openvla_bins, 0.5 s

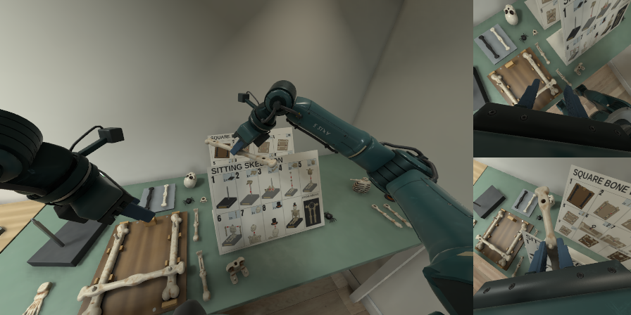R 1 -27 502, -46 50 73, 58 -46 68, 20. L -199 105 323, 24 56 79, 82 32 -47, 48. Base. Camera 570, 0 -84 -55

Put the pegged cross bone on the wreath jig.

34 151 112 127 105 113 2 128 128 128 128 128 128 112 128 128 128
